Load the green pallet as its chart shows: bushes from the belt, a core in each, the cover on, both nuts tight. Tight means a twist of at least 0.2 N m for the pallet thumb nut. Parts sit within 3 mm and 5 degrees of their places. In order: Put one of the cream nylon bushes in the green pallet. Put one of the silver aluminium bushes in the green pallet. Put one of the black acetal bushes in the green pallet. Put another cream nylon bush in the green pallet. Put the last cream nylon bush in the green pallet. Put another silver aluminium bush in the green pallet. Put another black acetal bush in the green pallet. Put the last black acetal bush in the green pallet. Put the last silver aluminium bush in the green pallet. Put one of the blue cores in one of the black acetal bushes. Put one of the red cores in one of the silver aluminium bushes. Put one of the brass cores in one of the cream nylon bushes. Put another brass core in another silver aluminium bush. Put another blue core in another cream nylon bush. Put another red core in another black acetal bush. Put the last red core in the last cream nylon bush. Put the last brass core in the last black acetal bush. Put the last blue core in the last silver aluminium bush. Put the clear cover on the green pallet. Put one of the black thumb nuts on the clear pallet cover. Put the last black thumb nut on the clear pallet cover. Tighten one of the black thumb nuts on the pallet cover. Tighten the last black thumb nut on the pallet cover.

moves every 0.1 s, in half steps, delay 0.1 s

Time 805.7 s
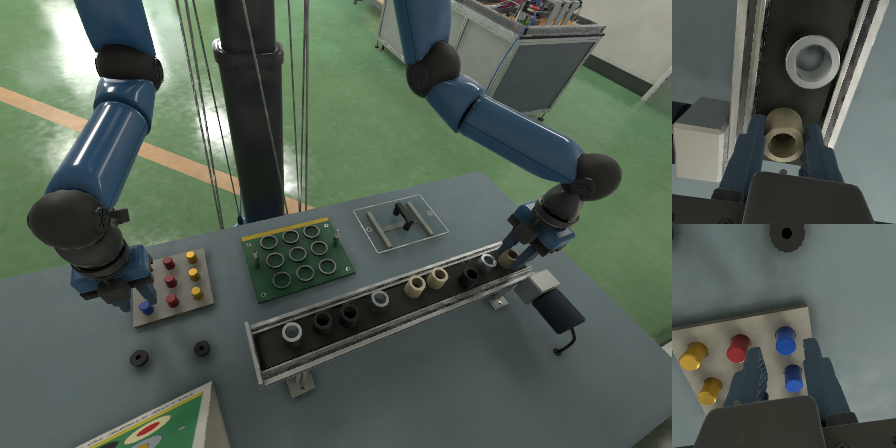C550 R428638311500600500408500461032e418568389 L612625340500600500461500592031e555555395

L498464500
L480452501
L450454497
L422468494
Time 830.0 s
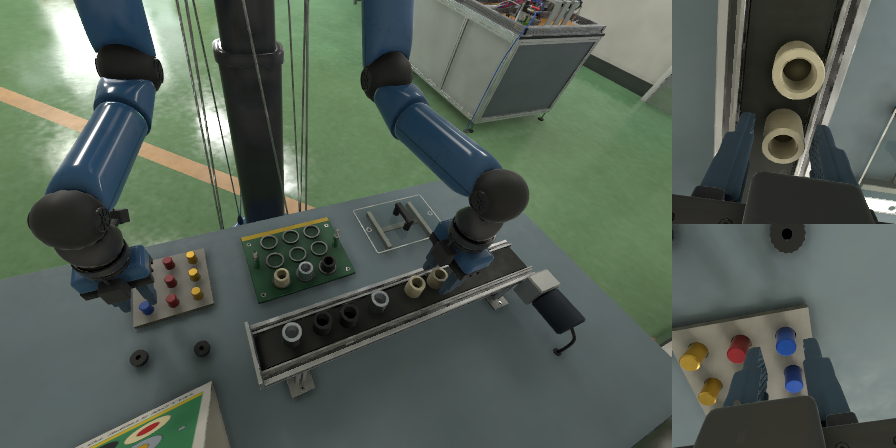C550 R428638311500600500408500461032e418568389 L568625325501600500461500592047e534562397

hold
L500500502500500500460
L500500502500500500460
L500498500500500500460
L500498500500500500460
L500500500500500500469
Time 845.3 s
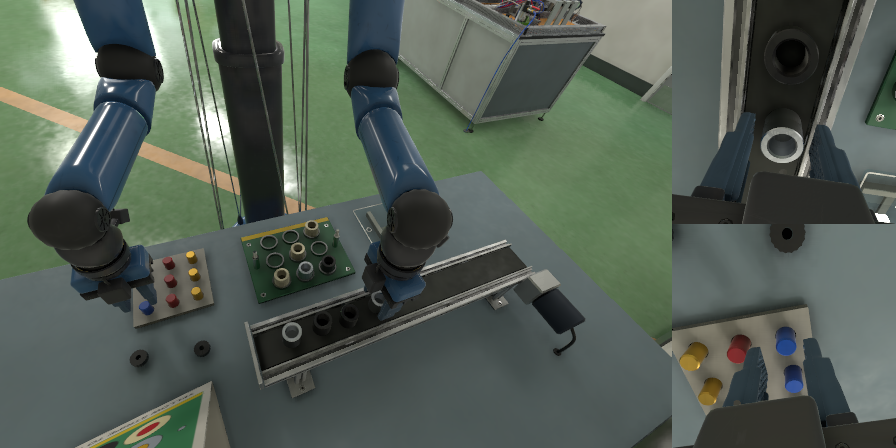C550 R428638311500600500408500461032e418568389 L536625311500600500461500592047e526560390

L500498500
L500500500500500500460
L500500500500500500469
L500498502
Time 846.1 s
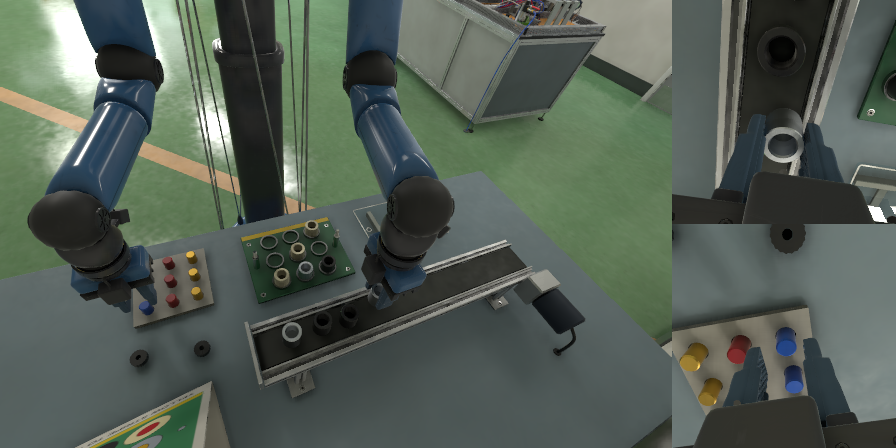C550 R428638311500600500408500461032e418568389 L534620315500600500461500592031e524562394

L448506583
L444516589
L444520589
L444522589
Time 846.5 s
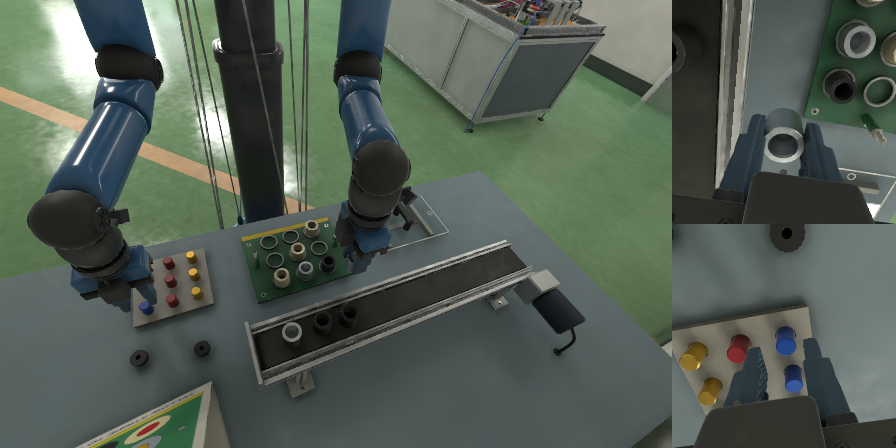C550 R428638311500600500408500461032e418568389 L522622334501600500461501592031e521568414

L444524587
L448524583
L458518569
L471512549
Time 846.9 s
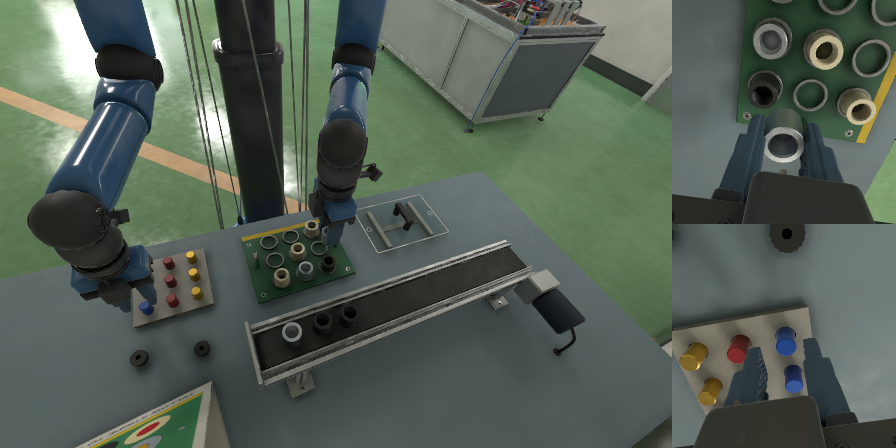C550 R428638311500600500408500461032e418568389 L510627353501600500461500592031e521569431

L485506526
hold
hold
hold
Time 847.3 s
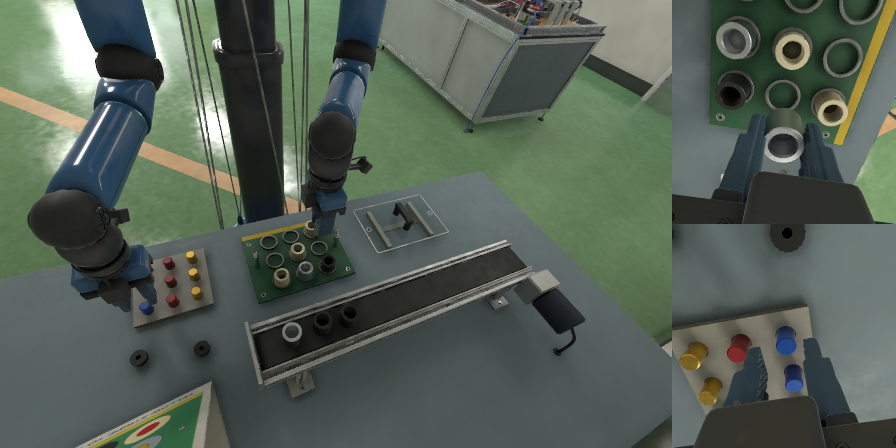C550 R428638311500600500408500461032e418568389 L509628355500600500461500592031e521569434

L500520498
L498542500
L500554500
L500560500
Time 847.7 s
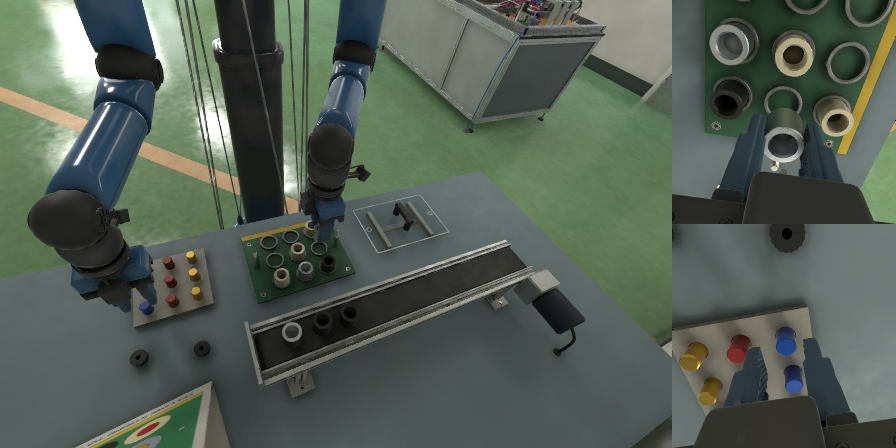C550 R428638311500600500408500461032e418568389 L509636355500600500461500592031e521569433

L500548500
L500530500
L500520500
L500516500
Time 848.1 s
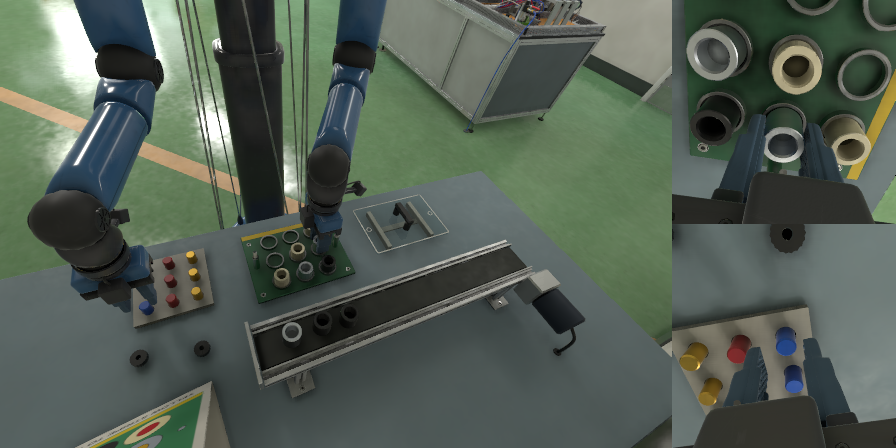C550 R428638311500600500408500461032e418568389 L509644355500600500461500592031e521569432

L500508500
hold
L500500500
hold
L500500500500500500515
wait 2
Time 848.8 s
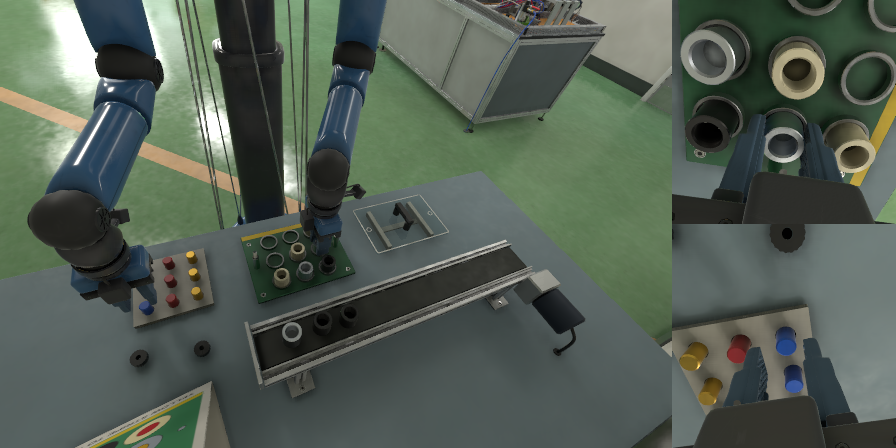C550 R428638311500600500408500461032e418568389 L509645355500600500461500592031e521569432

hold
hold
hold
L500496500
L500476500
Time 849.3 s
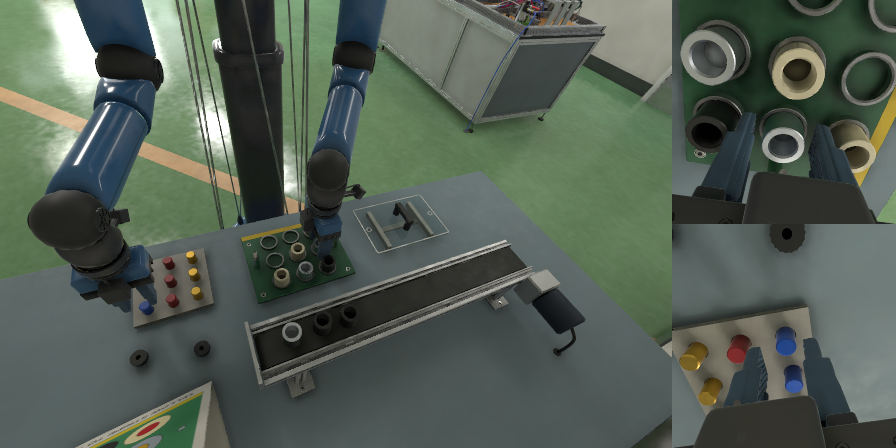C550 R428638311500600500408500461032e418568389 L509645354500600500461500592046e521569432

L500452498
L504438484
L509434464
L516442436
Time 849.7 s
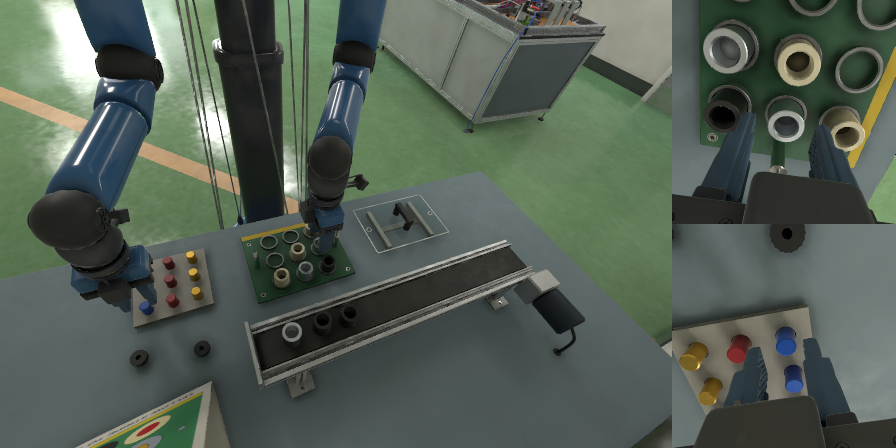C550 R428638311500600500408500461032e418568389 L510633351500600500461500592046e521569430

L522454415
L526462407
L526466405
L526466405
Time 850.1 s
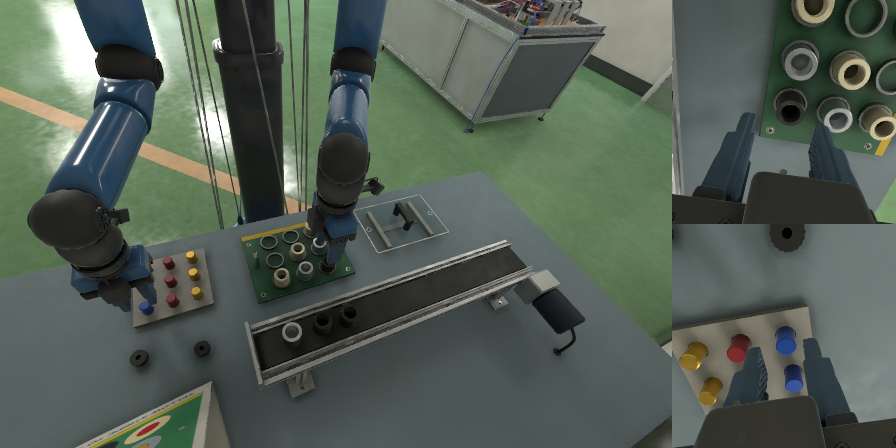C550 R428638311500600500408500461032e418568389 L515624331500600500461500592046e519567411

L526468407
L524470405
L524474409
L520480425
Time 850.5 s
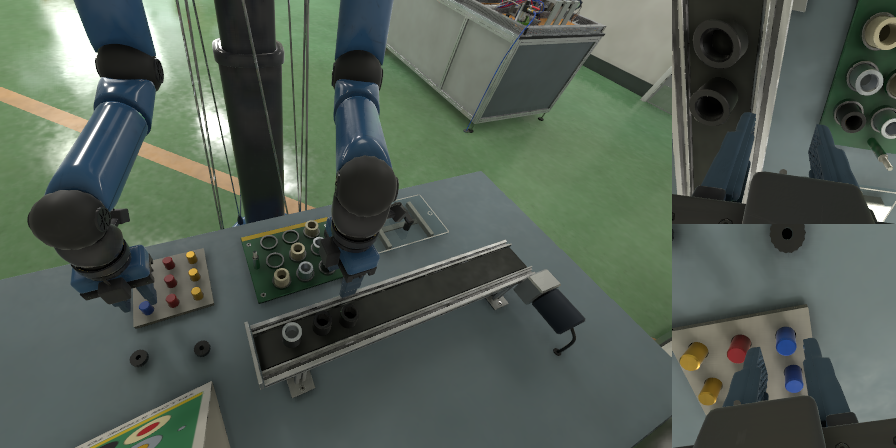C550 R428638311500600500408500461032e418568389 L521618310500600500461500592046e521560390

L515488448
L507494474
hold
hold
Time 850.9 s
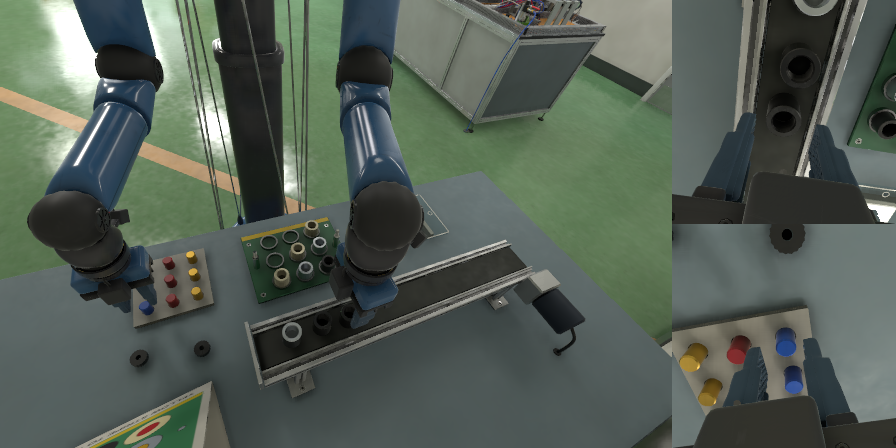C550 R428638311500600500408500461032e418568389 L523616303500600500461500592046e521557383

hold
hold
L500522500
L500544500
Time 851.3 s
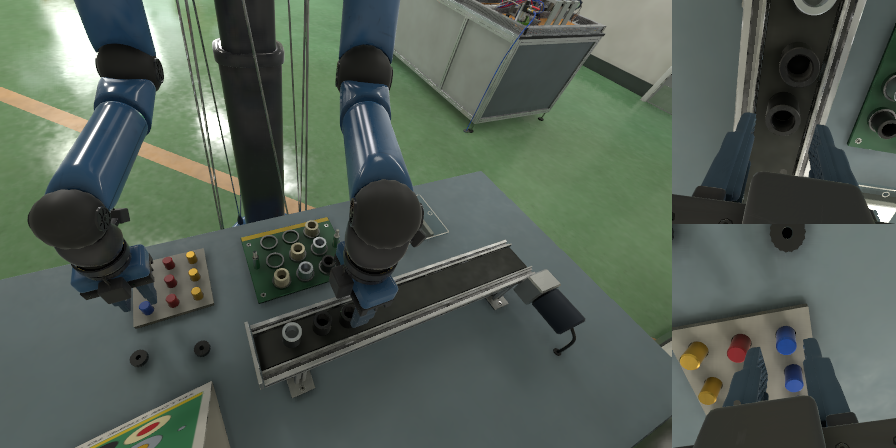C550 R428638311500600500408500461032e418568389 L523616303500600500461500592046e521557383

L500544500
L500530500
L500514500
hold
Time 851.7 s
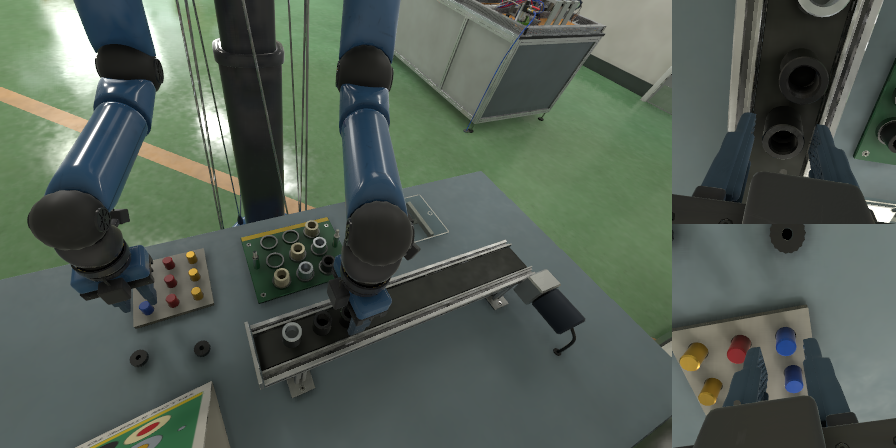C550 R428638311500600500408500461032e418568389 L523625303500600500461500592046e521556382

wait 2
L500500500500500500460
L500500500500500500460
L500498500500500500460
hold
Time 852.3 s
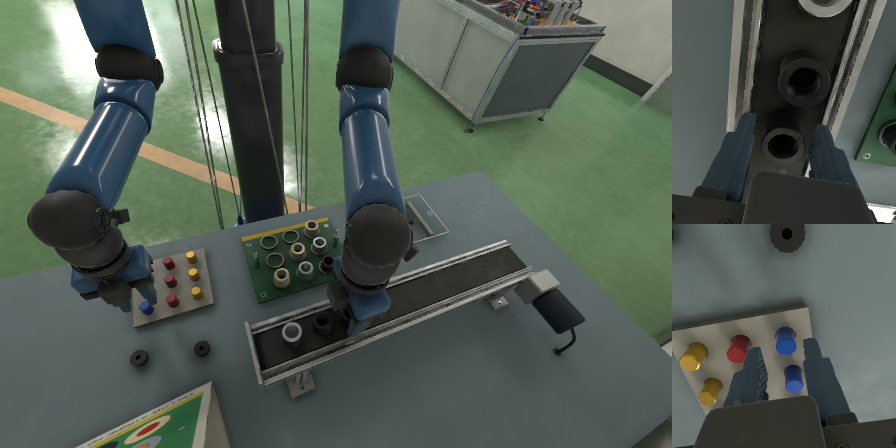C550 R428638311500600500408500461032e418568389 L523625303500600500461500592036e521556382

L500500502500500500464
hold
L500496500
L500476502
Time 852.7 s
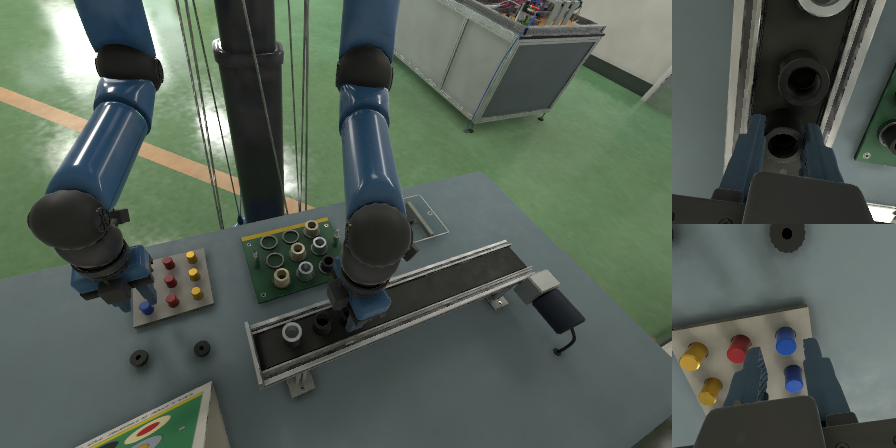C550 R428638311500600500408500461032e418568389 L523625303500600500461500592031e521556382

L496454504
L479452523
L461464541
L446486559
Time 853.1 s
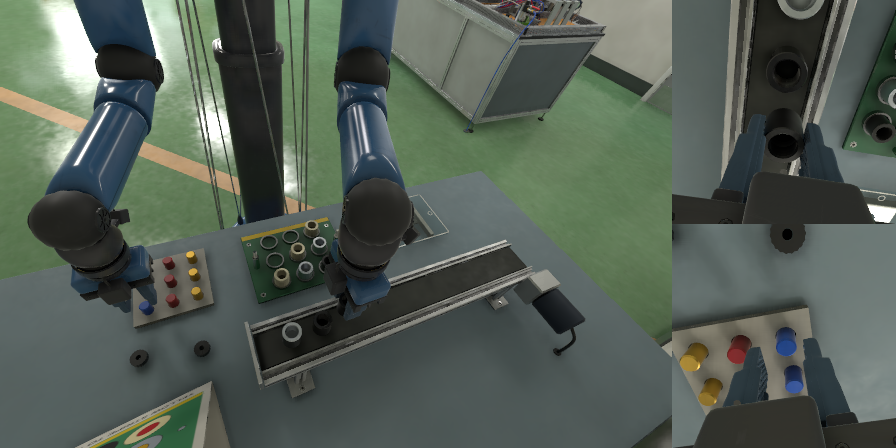C550 R428638311500600500408500461032e418568389 L518616308500600500461500592031e520559388

L434504572
L430518576
L432526574
L434532572
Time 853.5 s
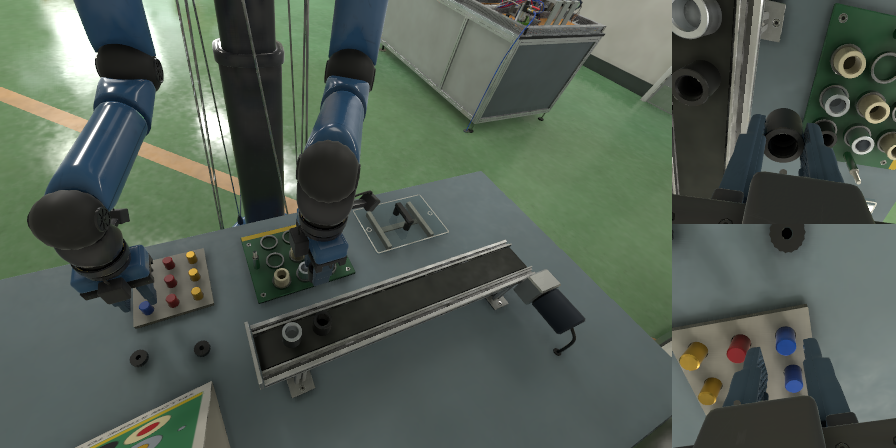C550 R428638311500600500408500461032e418568389 L502619326501600500461500592031e516565402

L434534570
L434532570
L436530568
L449524555
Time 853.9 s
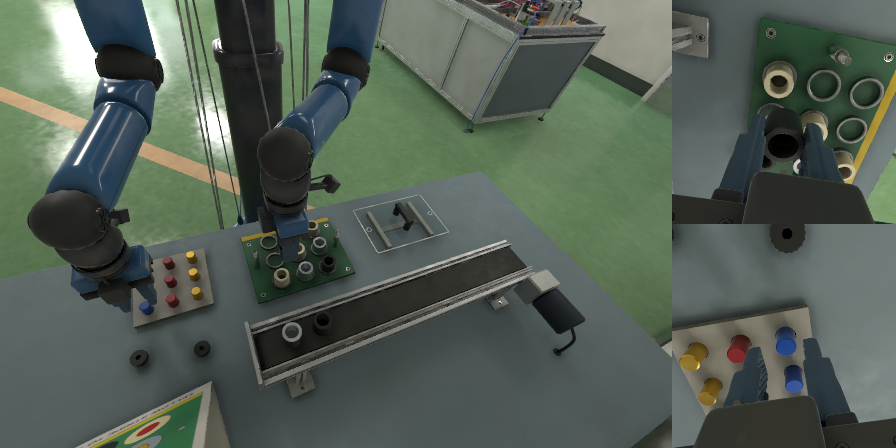C550 R428638311500600500408500461032e418568389 L488627341501600500461500592031e515568414

L465516539
L482508518
hold
L500500500
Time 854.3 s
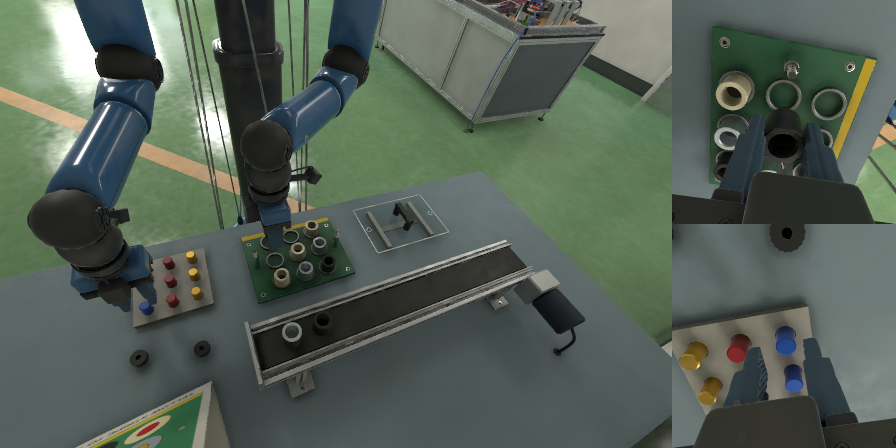C550 R428638311500600500408500461032e418568389 L484628344500600500461500592031e516568418

hold
L500502500
L500518500
L500538500
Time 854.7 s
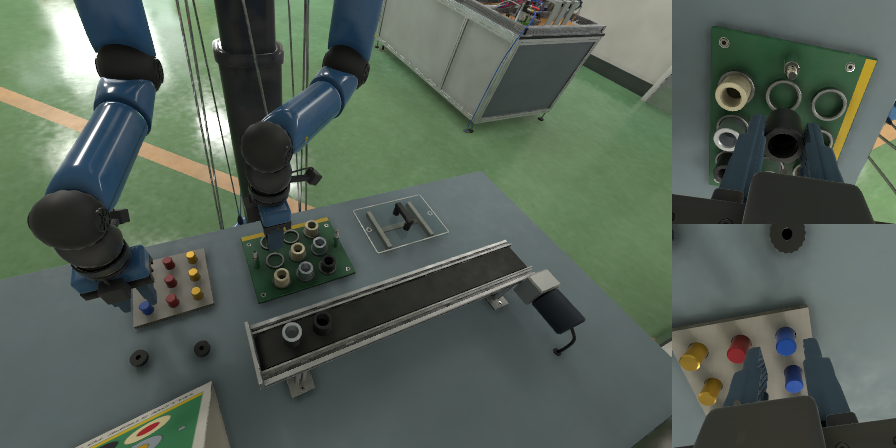C550 R428638311500600500408500461032e418568389 L484631344500600500461500592031e516568417

L500554500
L500560500
L500548500
L500530500
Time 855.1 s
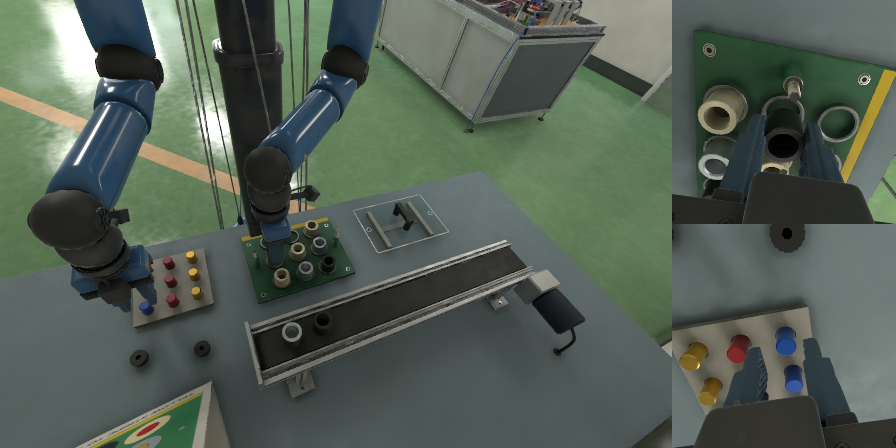C550 R428638311500600500408500461032e418568389 L484642344500600500461500592031e515568416

L500520500
L500516500
L500508500
L500502500
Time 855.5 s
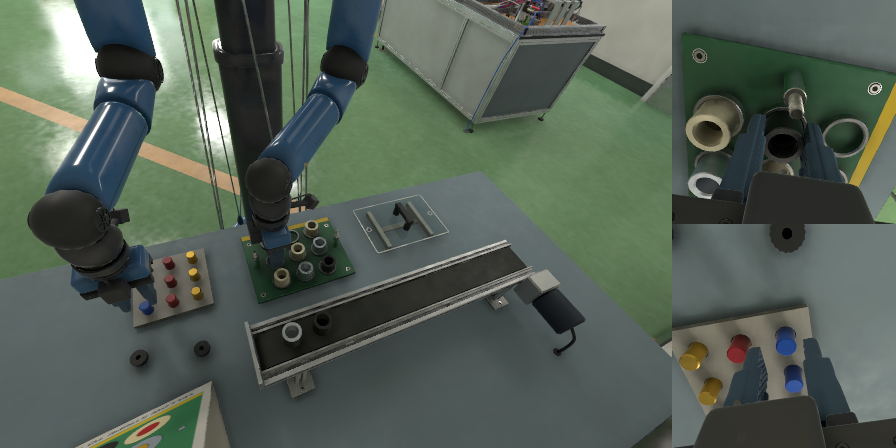C550 R428638311500600500408500461032e418568389 L484645344500600500461500592031e515568415

hold
hold
L500500500500500500515
hold
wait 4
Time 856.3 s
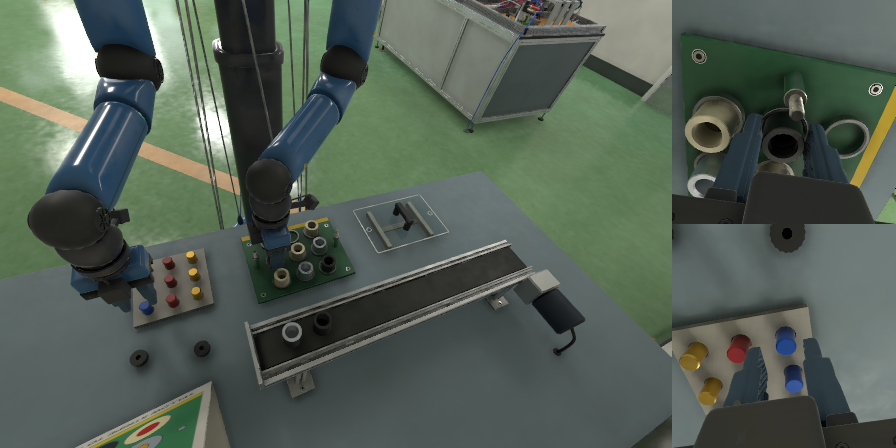C550 R428638311500600500408500461032e418568389 L484646344500600500461500592046e515568415

L500486500
L500464500
L504444494
L513434480
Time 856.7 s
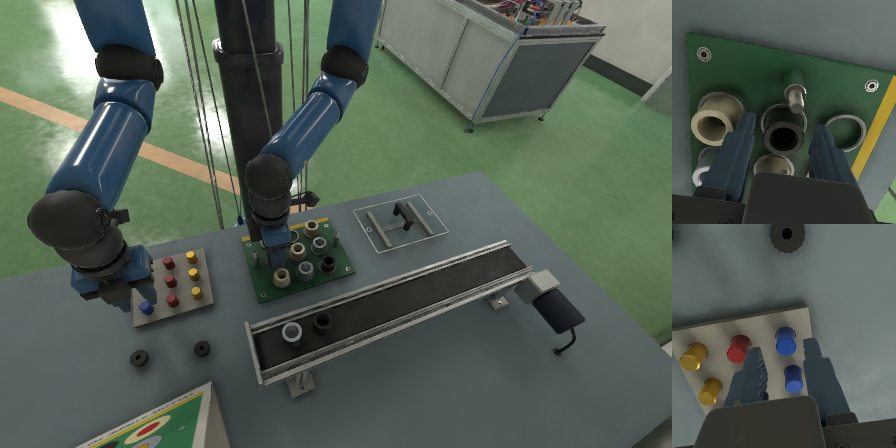C550 R428638311500600500408500461032e418568389 L485638343500600500461500592046e515568416

L527438457
L538448435
L546458423
L548464419
